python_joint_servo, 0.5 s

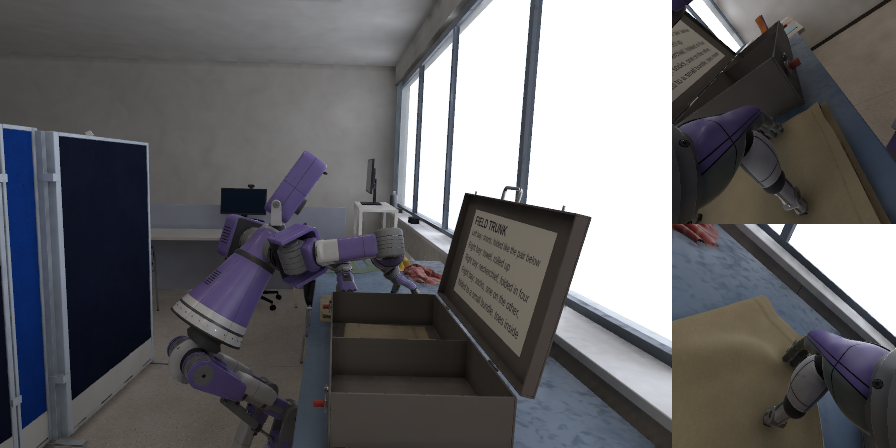R joints -33 129 56 115 56 -70 97, 561 -231 20, 0 0 -100, 91 -41 -1, 80, tips 15 -1 124, 21 94 125, 3 95 125, -13 95 121. L joints 107 13 -80 113 84 -63 -14, 330 -151 19, -1 -4 -100, 33 94 -4, 96, tips 15 12 123, 21 -106 124, 4 -107 125, -13 -107 122. Torso joints 282. Base. Camera -634 -1437 543, 58 81 -12, 82 -58 3
right.servo_j([-0.577, 2.248, 0.984, 2.010, 0.983, -1.214, 1.697])
right.gripper.move(0.080)
right.move_thumb(0.015, -0.001, 0.124)
right.move_index(0.021, 0.094, 0.125)
right.move_middle(0.003, 0.095, 0.125)
right.move_ring(-0.013, 0.095, 0.121)
left.servo_j([1.874, 0.230, -1.402, 1.974, 1.470, -1.099, -0.240])
left.gripper.move(0.096)
left.move_thumb(0.015, 0.012, 0.123)
left.move_index(0.021, -0.106, 0.124)
left.move_middle(0.004, -0.107, 0.125)
left.move_ring(-0.013, -0.107, 0.122)
torso.move(0.282)
base.move(0.000, 0.000, 0.000)

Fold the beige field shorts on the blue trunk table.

right.servo_j([-0.578, 2.251, 0.983, 1.958, 1.000, -1.185, 1.655])
right.gripper.move(0.081)
right.move_thumb(0.014, -0.001, 0.124)
right.move_index(0.021, 0.094, 0.126)
right.move_middle(0.004, 0.095, 0.125)
right.move_ring(-0.013, 0.094, 0.121)
left.servo_j([1.870, 0.232, -1.404, 1.972, 1.469, -1.097, -0.244])
left.move_thumb(0.016, 0.009, 0.123)
left.move_index(0.021, -0.107, 0.124)
